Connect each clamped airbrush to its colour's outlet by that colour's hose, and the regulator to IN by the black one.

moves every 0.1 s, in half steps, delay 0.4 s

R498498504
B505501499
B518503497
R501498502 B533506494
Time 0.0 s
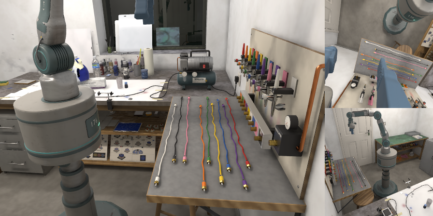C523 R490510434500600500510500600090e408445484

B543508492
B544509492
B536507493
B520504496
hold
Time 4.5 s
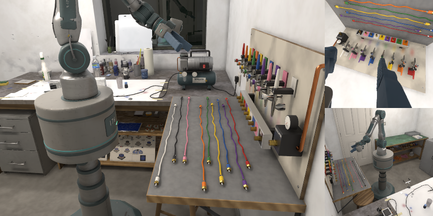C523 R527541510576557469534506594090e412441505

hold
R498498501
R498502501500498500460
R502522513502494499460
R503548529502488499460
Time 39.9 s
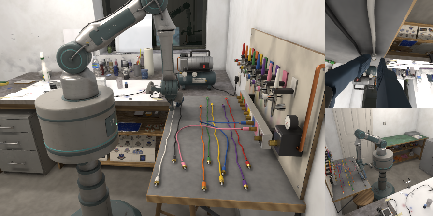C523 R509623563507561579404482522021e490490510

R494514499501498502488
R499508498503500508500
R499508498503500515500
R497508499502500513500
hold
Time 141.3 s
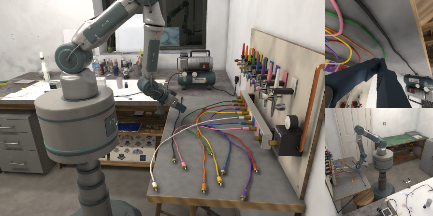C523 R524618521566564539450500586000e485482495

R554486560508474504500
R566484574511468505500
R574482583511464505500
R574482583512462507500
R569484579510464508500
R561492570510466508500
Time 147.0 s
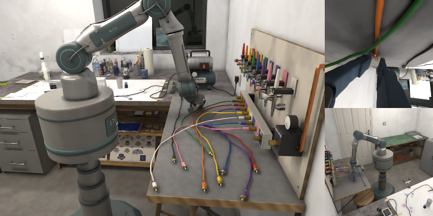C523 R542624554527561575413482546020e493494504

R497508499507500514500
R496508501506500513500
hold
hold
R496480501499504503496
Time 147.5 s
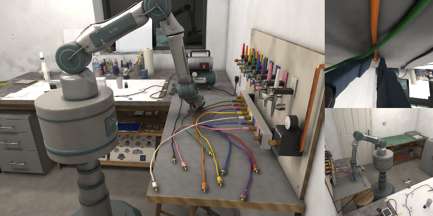C523 R541625554526560576413481545019e494496504

R497450499499512503500
R505418497500528500500
R509406492502542499500
R517412486502550499500
R528430484500552500500
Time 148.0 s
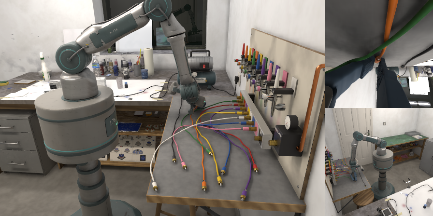C523 R541624554523560577414475545012e494496503

R540456481500554500500
R548476478499554498500
R556492475499554498500
R562502474499554498500
R566508473499554498500
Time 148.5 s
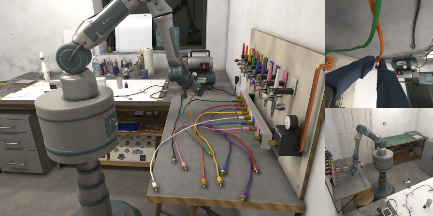C523 R545604552549560564436475572012e481476508

R570514471499554498500
R578524473499548498500
R582534475499542498500
R572532479499528498500
R556520487499516498500
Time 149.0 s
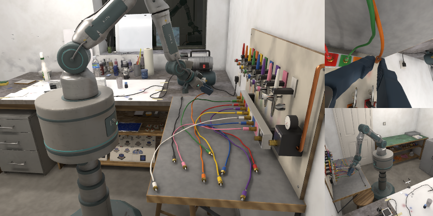C523 R559602546571560537472475593012e479475517

R543506489
R533500492
R518498495
hold
hold
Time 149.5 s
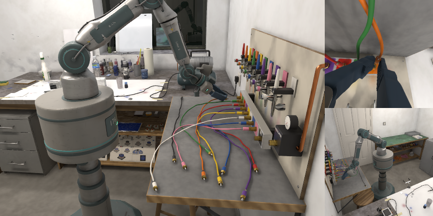C523 R579610540580560509507476597012e485486523

R499496498
R502494499
R506488501
R511482502500502500500
R513484501
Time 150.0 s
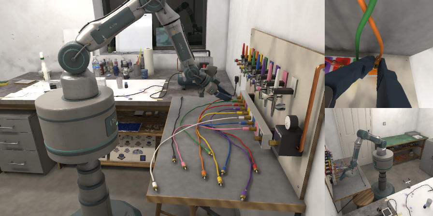C523 R584610540580559509507476597012e487488522

R513492498
R512496497
R511498498
R509496496
R509496496
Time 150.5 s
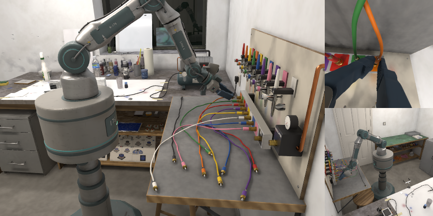C523 R587608540580560508508476597012e487487523

R514494496502500499500
R515494497
hold
R515496497
hold
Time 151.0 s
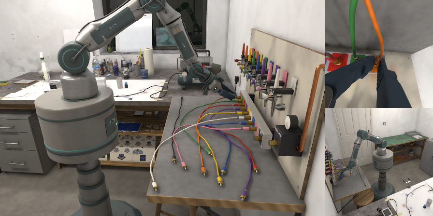C523 R589608540579560508508476597011e487488522

hold
R506496498501500497517
R500496500
R498496501
hold
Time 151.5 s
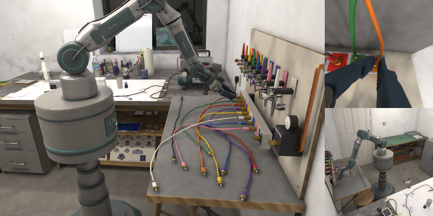C523 R589608540579561508508476597011e488489522

R494494502
R495496503
R498496504
hold
hold
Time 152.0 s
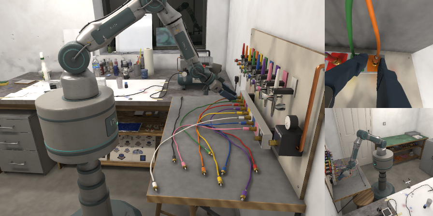C523 R589608540580560508508476597028e488489522

hold
hold
hold
R498496497
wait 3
R489498498500494493497
R481498500500490488500
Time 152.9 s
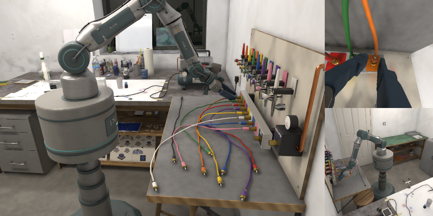C523 R589608541580560508508476597028e487488523

R486506500500492488500
R496512501500496493489
R502512499499504496500
R502504496501512497500
hold
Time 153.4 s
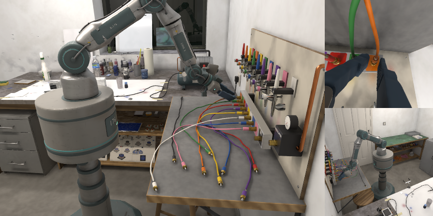C523 R587608541582556512503476597025e488489522

R496496498500504500500
hold
R498496497500502500486
hold
hold
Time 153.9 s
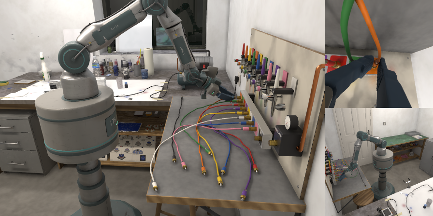C523 R588610541584553508506476597014e489492524

R497496499
R497496499501500502500
R497496499502502506500
R498496497502502511500
R498496497501502509500
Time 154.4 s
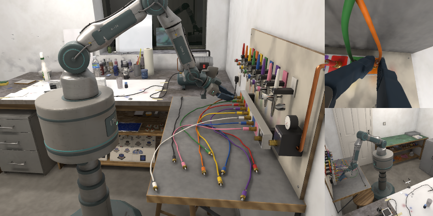C523 R588610540584554507507476597012e489491524

R498496497
hold
hold
R496496498501498504500
R498494497501496509500
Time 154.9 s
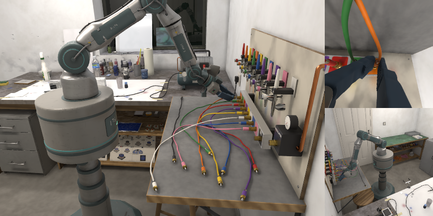C523 R587610540581559507510475596011e488490523

R507494496501498509500
R516494495
R527494494
R538492492
R541492492
R543492493
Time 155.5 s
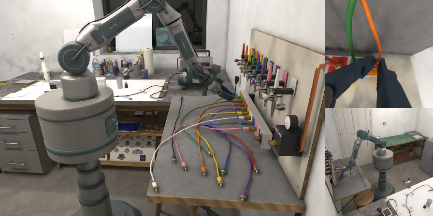C523 R587610540577563509509475596011e488489522

hold
hold
R524492496
R512494497
R502494499
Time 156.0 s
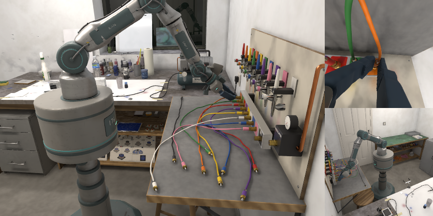C523 R589610540576565508510476597011e488490522

R493494497
R492494498
hold
hold
R494494499500500500500
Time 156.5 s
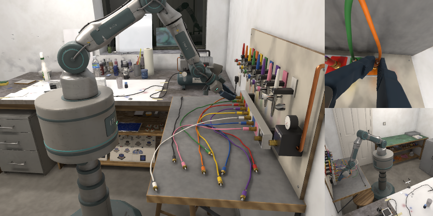C523 R589610540577564508510476596011e488489522

hold
hold
hold
R494494499500500500510
hold
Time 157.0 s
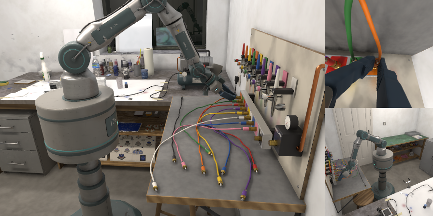C523 R589610540577563509509475596011e488489522

hold
hold
hold
R499498498
R493490500499500496500
R476468504499502491500
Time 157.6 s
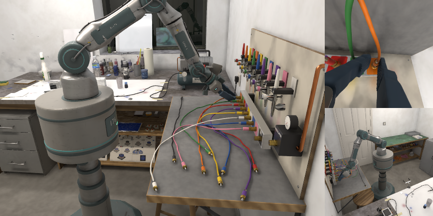C523 R588610540577563509509475596022e488489522

R458448499500506488500
R444436480503512491500
R431436454511520495500
R422434429518528498500
R418440412526540500500
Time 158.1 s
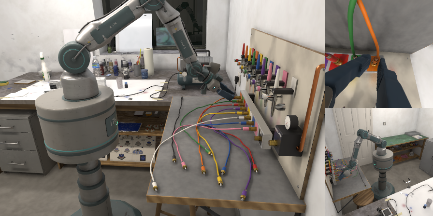C523 R586606541580560508509475596022e486487523

R425452404537556497500
R435470401544566495500
R445482402548570493500
R452488405548572490500
R453490407548574485500
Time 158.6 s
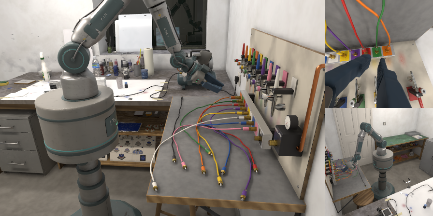C523 R567590526582557496531461586022e473470519

R451490408546574482500
R451492408545572478500
R451490408544572476500
R451490408542572473500
R450492409541572471500
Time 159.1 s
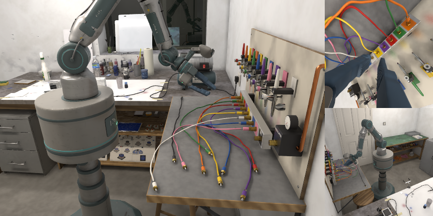C523 R554586501577557471564429530022e466463514

R450494406538572468500
R450498406536572464500
R448508407535572462500
R448518410533572459500
R448526410531570456500
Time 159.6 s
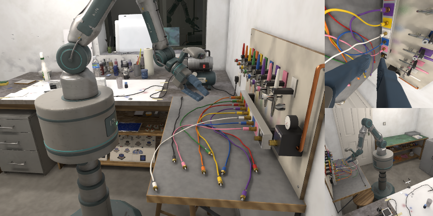C523 R542584478565556448542417463022e463460509

R445534409528570455500
R444540408526570452500
R445544409523570451500
R446546411519568449500
R446548414516566451500
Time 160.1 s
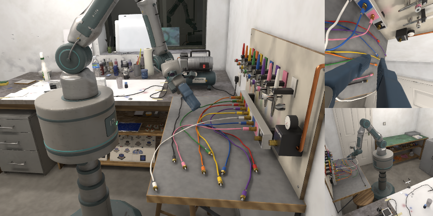C523 R529588455546555430479431431022e466462501

R450552420512560453500
R458558437509552458500
R474564460505536471500
R486566483503522483500
R495560496502512492500
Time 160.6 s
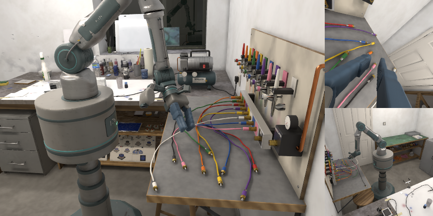C523 R515601431524553419418467454022e476472489

R497546502501506494500
R497524502501502497500
hold
hold
hold
